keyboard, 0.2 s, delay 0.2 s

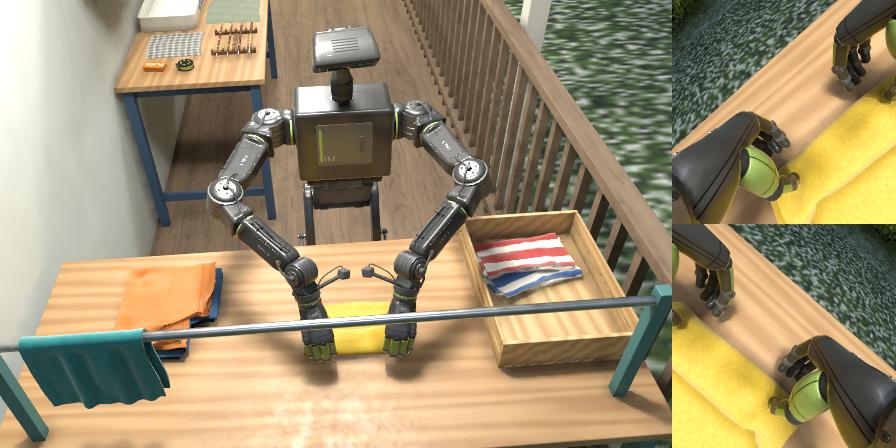R -58 1271 966, 9 98 17, 25 14 -96, 36, tips 15 21 124, 21 72 126, 4 72 125, -12 73 122, -28 75 109. L 100 1270 976, -11 98 16, 15 -14 98, 37, tips 15 -21 124, 21 -72 126, 4 -73 125, -13 -73 121, -28 -75 109. Base. Camera 2119, -2 66 75, 100 3 0

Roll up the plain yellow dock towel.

R> d1 f13 w2 i1 L> a1 f12 w2 i1
